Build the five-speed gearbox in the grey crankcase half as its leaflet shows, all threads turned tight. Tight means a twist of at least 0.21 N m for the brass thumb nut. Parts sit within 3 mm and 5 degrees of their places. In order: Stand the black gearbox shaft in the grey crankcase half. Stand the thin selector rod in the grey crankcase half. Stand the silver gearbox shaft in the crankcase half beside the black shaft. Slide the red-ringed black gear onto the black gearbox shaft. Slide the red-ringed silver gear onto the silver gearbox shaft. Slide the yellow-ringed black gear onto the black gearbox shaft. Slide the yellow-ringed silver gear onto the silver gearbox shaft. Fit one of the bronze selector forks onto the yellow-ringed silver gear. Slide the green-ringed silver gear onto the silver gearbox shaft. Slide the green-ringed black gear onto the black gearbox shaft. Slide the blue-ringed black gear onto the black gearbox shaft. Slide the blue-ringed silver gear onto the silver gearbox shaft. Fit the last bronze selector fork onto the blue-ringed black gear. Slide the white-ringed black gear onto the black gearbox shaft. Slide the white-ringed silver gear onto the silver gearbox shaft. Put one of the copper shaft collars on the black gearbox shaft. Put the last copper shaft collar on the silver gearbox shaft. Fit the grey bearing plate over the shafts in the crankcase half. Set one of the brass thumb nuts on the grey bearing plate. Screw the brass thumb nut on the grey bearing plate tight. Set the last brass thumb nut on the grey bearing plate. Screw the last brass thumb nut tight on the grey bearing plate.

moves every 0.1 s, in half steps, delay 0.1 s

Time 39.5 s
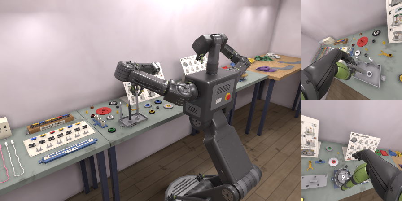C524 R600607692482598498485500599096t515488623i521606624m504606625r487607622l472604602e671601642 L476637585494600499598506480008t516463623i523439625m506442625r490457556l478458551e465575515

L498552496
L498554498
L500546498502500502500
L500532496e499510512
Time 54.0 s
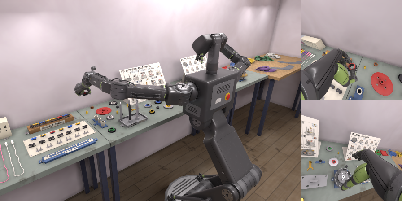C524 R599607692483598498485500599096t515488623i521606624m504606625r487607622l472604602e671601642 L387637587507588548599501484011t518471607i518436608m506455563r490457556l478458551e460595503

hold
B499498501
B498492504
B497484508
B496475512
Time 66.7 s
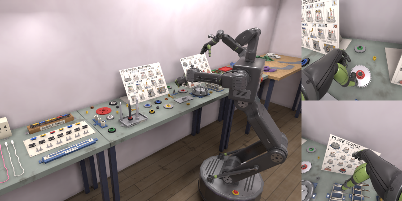C524 R627607751484598492452500588096t515488623i521606624m504606625r487607622l472604602e710601728 L571672715511589545597500476024t516480607i517426608m506456574r490460566l479461559e575615613

L508512508
hold
L500498496
hold
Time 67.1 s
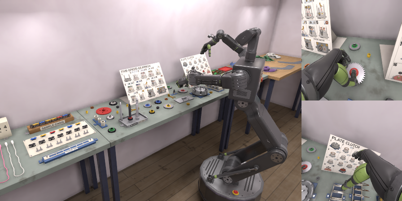C524 R627607751484598492452500588096t515488623i521606624m504606625r487607622l472604602e710601729 L574675719513588545596500472024t516480607i517426608m506456574r490460566l479461559e578620615

hold
hold
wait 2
L498496496
hold
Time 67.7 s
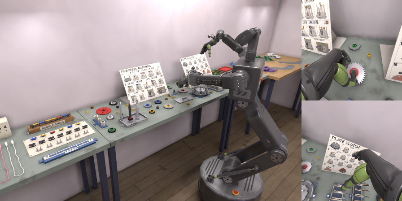C524 R627607751484598492452500588096t515488623i521606624m504606625r487607622l472604602e710601728 L574676719513588545596500472024t516480607i517426608m506456574r490460566l479461559e578620615

hold
hold
L506516496e510524506
L512534497e516540501
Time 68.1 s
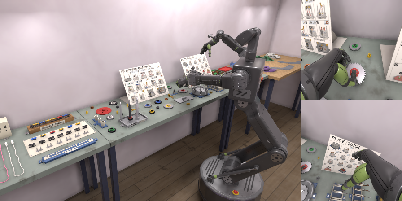C524 R627607751484598492452500588096t515488623i521606624m504606625r487607622l472604602e710601728 L574676719513588545596500472024t516480607i517426608m506456574r490460566l479461559e578620615

L510542498e520548503
L504536498e518540501
L502522496e512524501
L502506496e508512502
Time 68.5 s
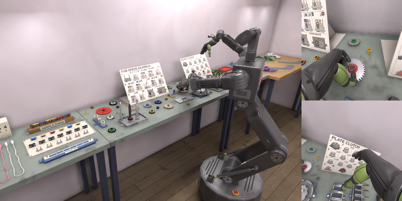C524 R627607751484598492452500588096t515488623i521606624m504606625r487607622l472604602e710601728 L575684719513588545596500472024t516480607i517426608m506456574r490460566l479461559e581629614

hold
hold
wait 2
L502498498t500498499i500502499
L502498500t501494498i501506498m500500499r500500498l500500499
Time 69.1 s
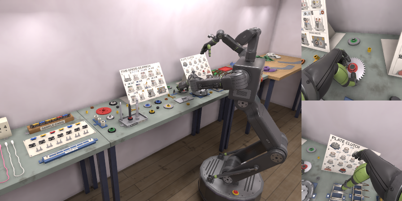C524 R627607751484598492452500588096t515488623i521606624m504606625r487607622l472604602e710601728 L575685719513588545596500472024t516480607i517426608m506456574r490460566l479461559e581630614

L502500500t500498500i500502500m500500501r500500499l501500500
L502502498t501494499i501505499m500500498r500500498l500500499
L502506496t500498501i500501501m500500501r500500501l500500501
L502510496t500498499i500504499m500500499r501500500l501500500
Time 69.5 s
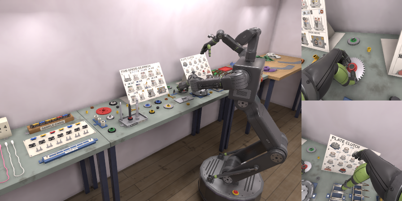C524 R627607751484598492452500588096t515488623i521606624m504606625r487607622l472604602e710601728 L575685719513588545596500472017t517475606i517431607m506456573r490460565l479461559e582630614

Lt500500501i499500501m500500501r500500501l501500501
Lt500499500i501503499m500500499r500500499l500500499
L500504498t500496500i501506499m500500497r500500497l500500497
Lt500494499i501508498r500500497
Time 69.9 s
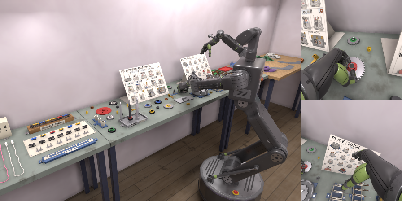C524 R627607751484598492452500588096t515488623i521606624m504606625r487607622l472604602e710601728 L576686719513588546596500472014t518473605i518433607m506456573r490460565l479461559e582631614

Lt500490497i501510496m500500497r500500497
Lt500490497i502510496m500500497r500500497l501499498
Lt500489497i502511496m500500497l501499498
Lt500489497i502512496m500500497r500500497l501499498
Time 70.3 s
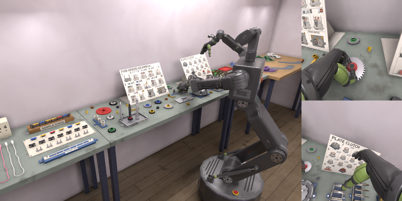C524 R627607751484598492452500588096t515488623i521606624m504606625r487607622l472604602e710601728 L575686719513588546596500473010t518471605i518435606m506456569r490460561l479460556e582631614

Lt500489496m500500497r500500497l500500498
hold
L502498498i502512494m500500497r500499498l500500498
L502492498
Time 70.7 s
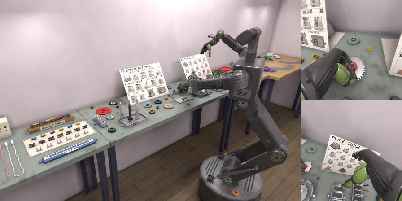C524 R627607751484598492452500588096t515488623i521606624m504606625r487607622l472604602e710601728 L575686719513588546596500473010t518471606i518435607m506456566r490460558l479460553e582631614

L502482498
L502470498t500493497i501509496m500499498r499499498l500499499
L502464498t501491496i502510495
L502466496t501490495i502511494r499499499
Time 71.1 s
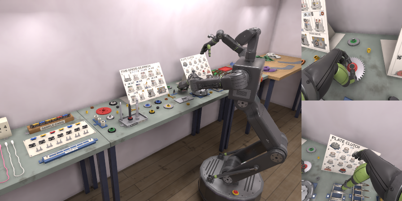C524 R627607751484598492452500588096t515488623i521606624m504606625r487607622l472604602e710601728 L575683719513588545596500472010t517471606i518436608m506456563r490459557l479459552e581630614

L500476496t502488495i503512494r500498499l500499499
hold
Lt502487494i503514494
Li501514493
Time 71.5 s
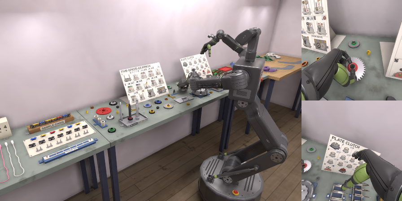C524 R627607751484598492452500588096t515488623i521606624m504606625r487607622l472604602e710601728 L575680719513588545596500473010t517471607i519436608m506455562r490457556l478458551e580628614

hold
L502494496
hold
hold
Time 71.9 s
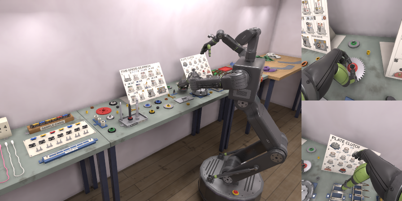C524 R627607751484598492452500588096t515488623i521606624m504606625r487607622l472604602e710601728 L575680719513588545596500472010t517471607i518436608m506455562r490457556l478458551e580628614

L497470488500490500500
L491444478500480500500e490474502
L476428463502474500500e476464491
L464426446502472500500e465466478
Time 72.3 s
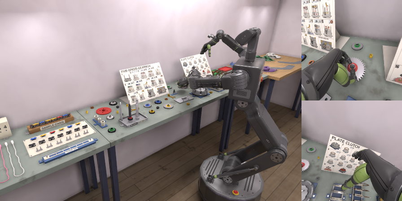C524 R627607751484598492452500588096t515488623i521606624m504606625r487607622l472604602e710601728 L574673717509588546598500482010t517471607i518436608m506455562r490457556l478458551e579626614

L453430430502472500500e458472464
L449438422500476500500e456474454
L444444418500478500500e458478452
L442450418500478500500e460480446
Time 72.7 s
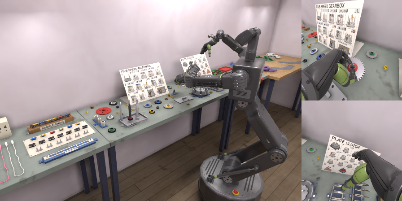C524 R627607751484598492452500588096t515488623i521606624m504606625r487607622l472604602e710601729 L563660702500588548600500501010t517471607i518436608m506455562r490457556l478458551e570620606

L440454417500480500500e461482442
L440458417500482500500e463482438
L440460415502482500500e467484437
L440462415502482500500e471486435
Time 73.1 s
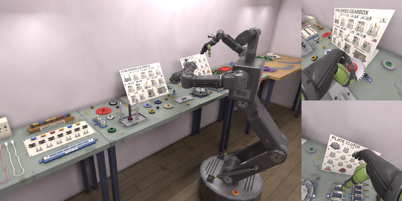C524 R627607751484598492452500588096t515488623i521606624m504606625r487607622l472604602e710601728 L550651685492587548599500515010t517471607i518436608m506455562r490457556l478458551e561616593

L440464413500482500500e475486435
L440466413500484500500e479488437
L440466415500484500500e481484433
Re500498500 L440468415500484500500e485484435
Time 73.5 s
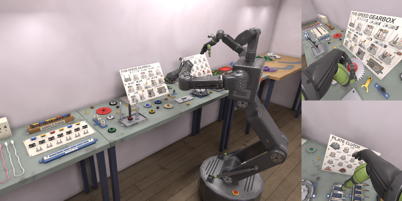C524 R627607751484598492452500588096t515488623i521606624m504606625r487607622l472604602e711601728 L536644667486587547596500528010t517471607i518436608m506455562r490457556l478458551e555613578

L440470413500484500500e489486432
L438470413500484500500e493490436
L438474413500484500500e497492436
Re498500500 L440476415502484500500e499488438
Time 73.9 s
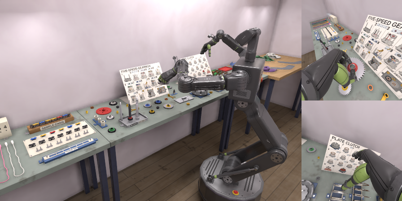C524 R627607751484598492452500588096t515488623i521606624m504606625r487607622l472604602e711601728 L523639649481587545592500539010t517471607i518436608m506455562r490457556l478458551e553611563

L440476415502482502500e501490438
L440480413500482500500e504494444
L438474413500482500500e506488446
L440482411500482500500e508490448
